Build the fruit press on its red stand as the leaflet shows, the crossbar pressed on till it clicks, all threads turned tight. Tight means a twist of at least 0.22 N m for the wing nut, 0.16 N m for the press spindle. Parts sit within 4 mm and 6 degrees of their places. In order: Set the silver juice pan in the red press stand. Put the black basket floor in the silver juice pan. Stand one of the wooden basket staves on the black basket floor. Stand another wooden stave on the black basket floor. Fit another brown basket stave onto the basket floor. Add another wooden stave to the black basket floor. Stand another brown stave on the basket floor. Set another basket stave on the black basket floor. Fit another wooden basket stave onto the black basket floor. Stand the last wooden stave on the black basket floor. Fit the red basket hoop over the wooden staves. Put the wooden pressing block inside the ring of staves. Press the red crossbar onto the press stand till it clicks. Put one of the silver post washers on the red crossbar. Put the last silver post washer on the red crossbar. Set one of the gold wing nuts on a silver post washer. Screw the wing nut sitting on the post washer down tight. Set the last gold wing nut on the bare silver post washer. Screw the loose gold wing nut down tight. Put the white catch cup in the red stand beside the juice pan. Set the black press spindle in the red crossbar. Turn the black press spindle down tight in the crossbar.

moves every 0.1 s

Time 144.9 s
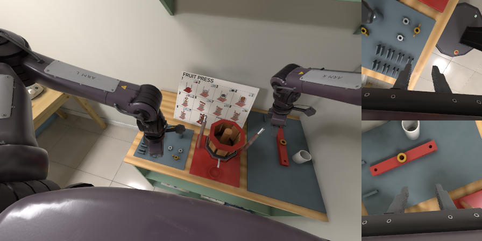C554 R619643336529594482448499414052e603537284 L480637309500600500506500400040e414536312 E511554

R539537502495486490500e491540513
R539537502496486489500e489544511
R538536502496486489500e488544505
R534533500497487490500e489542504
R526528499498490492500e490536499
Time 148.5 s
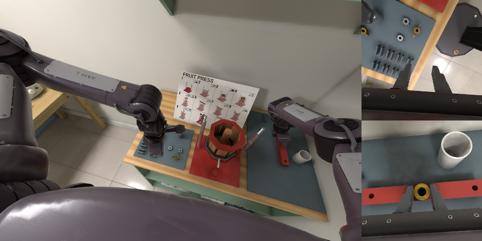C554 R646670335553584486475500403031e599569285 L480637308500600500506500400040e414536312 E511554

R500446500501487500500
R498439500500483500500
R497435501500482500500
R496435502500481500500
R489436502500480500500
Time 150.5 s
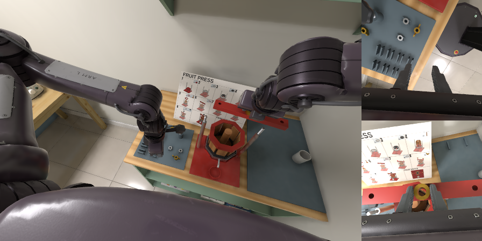C554 R562593328520584551593500464031e609508262 L480637309500600500506500400040e414536312 E511554

R468508488499490501500
R484509494500495501500
R494506497
hold
hold
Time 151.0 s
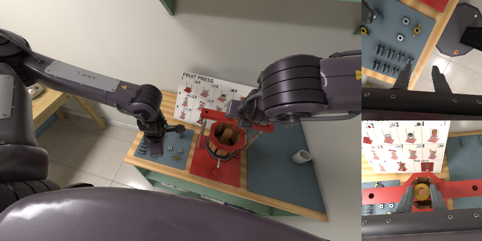C554 R553597325514584552596500473031e606508266 L480637309500600500506500400040e414536312 E511554

hold
hold
hold
R500499500
R501499500
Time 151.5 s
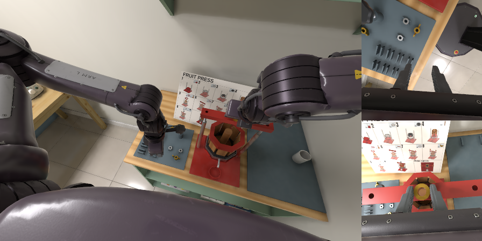C554 R553597325514584552596500473031e606508266 L480637309500600500506500400040e414536312 E511554

hold
hold
hold
R499499499
R500500500501500499500
R500501500
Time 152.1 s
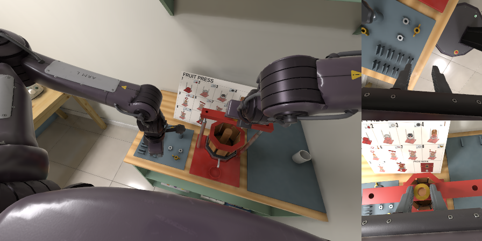C554 R554598326515584553596500473031e606508267 L480637309500600500506500400040e414536312 E511554

R500503499
R500503498
R500503498
R499503498
R499504498
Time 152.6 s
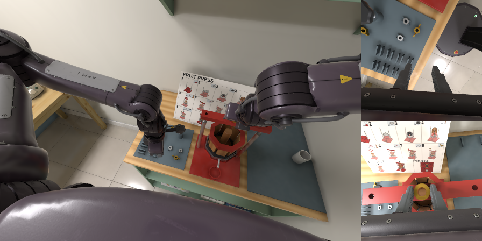C554 R553601326515584553596500473031e605509268 L480637309500600500506500400040e414536312 E511554

R500503498
hold
hold
hold
hold
R499505499
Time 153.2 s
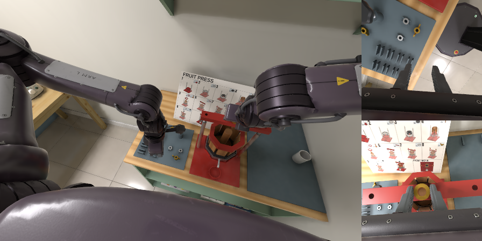C554 R554602326515584553596500473031e605510269 L480637309500600500506500400040e414536312 E511554

R499512499
R500515498
R500513498
R500510498
R500507498
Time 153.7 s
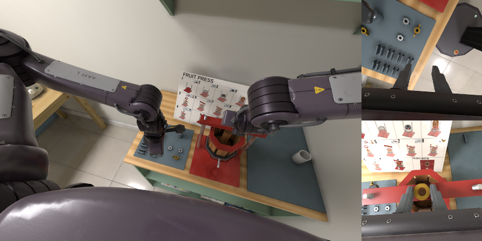C554 R554609326515583553596500473031e604514273 L480637309500600500506500400040e414536312 E511554

R500507497e497502504
R500510497
hold
hold
R500512497
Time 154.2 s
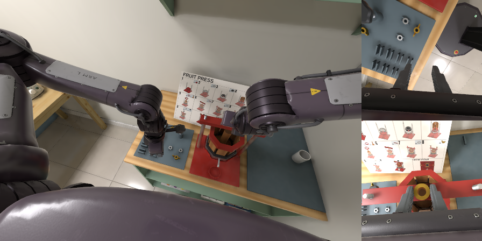C554 R554609327516582555596500473032e604513274 L480637309500600500506500400040e415536313 E511554

R500513497
R500514497
R500514497
hold
hold
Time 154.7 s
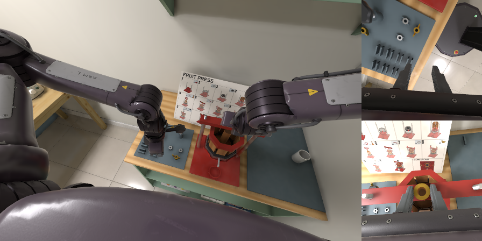C554 R554610328516582555596500473031e604514275 L481637310500600500506500400040e415536314 E511554

R500509497
R500505497
R500500497
R500496497
hold
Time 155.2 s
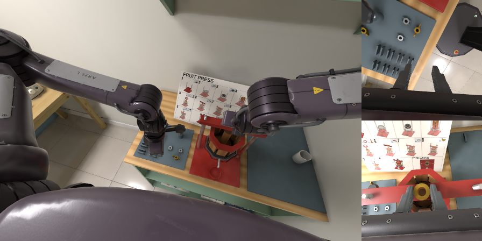C554 R554609326515584552596500473031e604513272 L480637309500600500506500400040e414536312 E511554

hold
R500496498500500500514
hold
hold
hold
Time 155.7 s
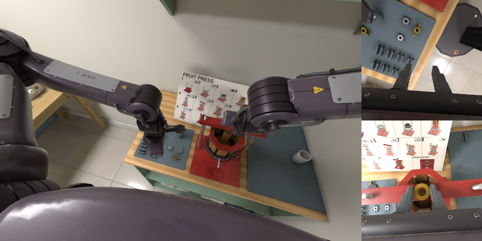C554 R554609326515584552596500473034e604513273 L480637309500600500506500400040e414536312 E511554

hold
hold
hold
hold
hold
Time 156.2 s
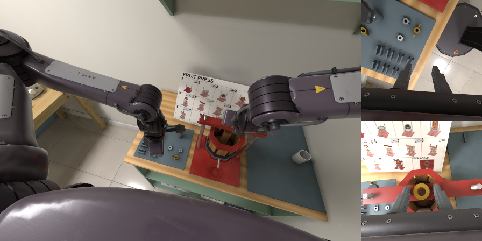C554 R554609326515584552596500473045e604513273 L480637309500600500506500400040e414536313 E511554

hold
hold
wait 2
R504488496497500501494
R512478497494500502500
R527485510489500503500
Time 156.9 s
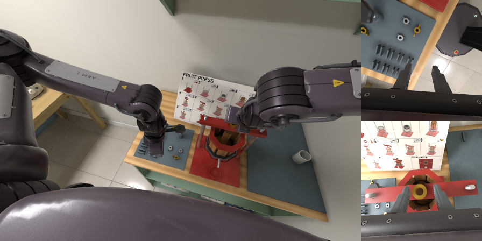C554 R556604325514586549596500473045e608512267 L480637309500600500506500400040e415536312 E511554

R541498526484500504500e518510485
R547505535482500505500e509510497
R547508537483500505500e499509510
R544513535483500505500
R541517532483500505500
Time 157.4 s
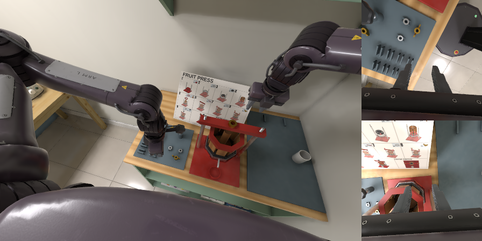C554 R580607343505598518596500473039e611517268 L480637309500600500506500400040e414536312 E511554

R531523523485500504500
R519527514489500503500
R509518506494500502500
hold
hold
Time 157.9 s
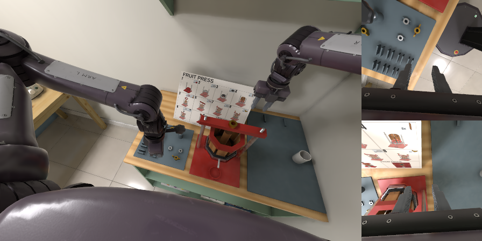C554 R590617351499600499596500473039e603524279 L480637308500600500506500400040e414536312 E511554

hold
hold
hold
hold
R500500499
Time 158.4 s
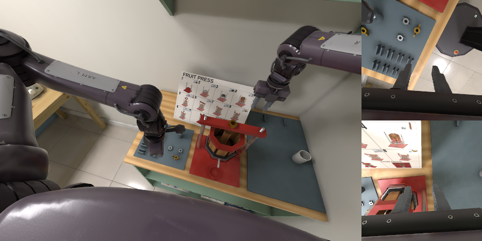C554 R590617351500600500596500473039e603524280 L480637309500600500506500400040e414536312 E511554

hold
hold
hold
hold
B500501496
B500502486
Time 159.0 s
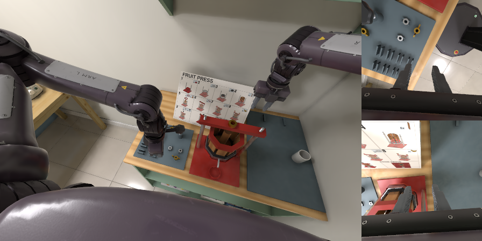C554 R590617351500600500596500473039e603524280 L480637309500600500506500400040e414536312 E511554

B499504472
B499505458
B499507446
B499508437
B499509431
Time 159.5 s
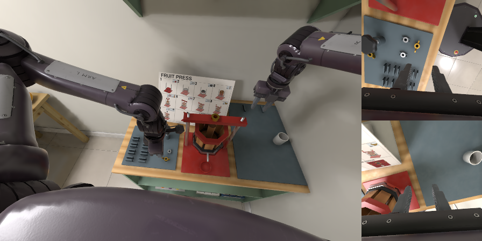C554 R590617351500600500596500473039e602524282 L480637309500600500506500400040e412536310 E511554

B499509430
B498509431
B498509436
B499508444
B499506454
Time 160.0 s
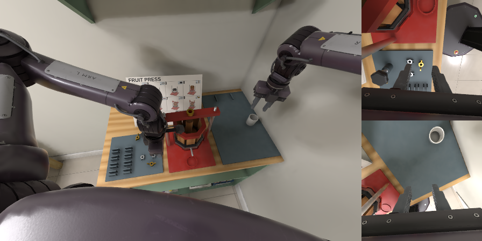C554 R590617351500600500596500473039e602524282 L480637309500600500506500400040e413536311 E511554

B499504467
B500502482
hold
hold
hold
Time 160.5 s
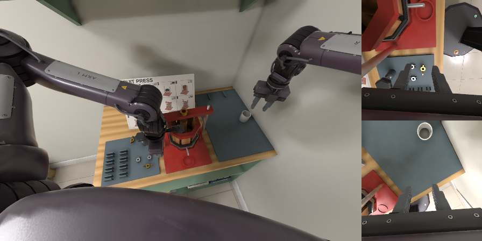C554 R590617351500600500596500473039e603524280 L480637309500600500506500400040e414536312 E511554

hold
hold
hold
hold
L499482499500509500494
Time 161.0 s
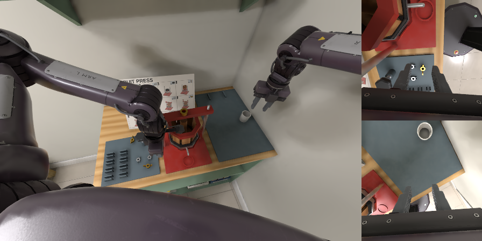C554 R590617351500600500596500473039e603524280 L480636308500600500505500400040e414536312 E511554

L496464500500518500500
L486456504500524500500
L475460507500527500500e472478474
L465486511500529500500e470491474
L461516514500529500500e472510480
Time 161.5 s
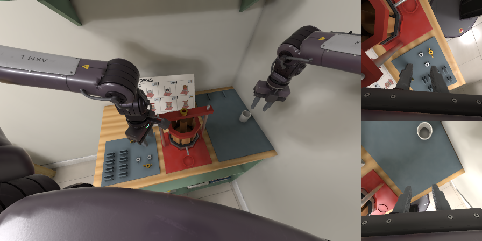C554 R590617351500600500596500473039e603524280 L468621313500600500457500410034e401527302 E511554

L468539512500529500500e482519491
L479550508500530500500e494525502
L490555504501530501500e502534510
L497557500501529501500e503540511
L500557498501529500500e508537512
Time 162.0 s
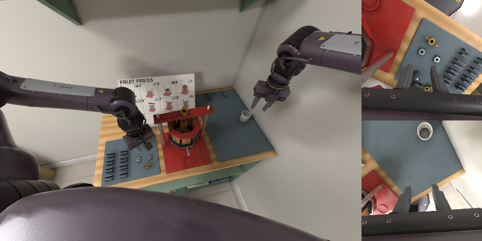C554 R590617351500600500596500473039e603524280 L460650316500600499416500446034e397543301 E511554

L500555498501529500500e509532511
L500549498500525500500e512528510
L501540499500519499500e509524506
L501522499501511499500e505515502
L500506499
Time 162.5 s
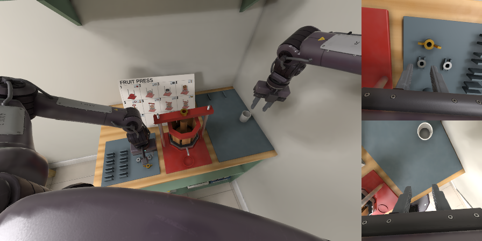C554 R590618351500600500596500473039e603524280 L460671316500600500402500479034e401557304 E511554

L500499499
hold
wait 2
L501500499
L502499499
L501499499
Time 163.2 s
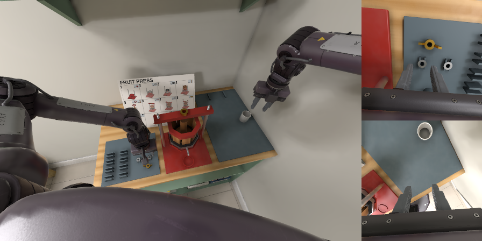C554 R590618351500600500596500473039e603524280 L461671316500600500402500478034e401557305 E511554

hold
hold
L500508499
L499516499
L499517499
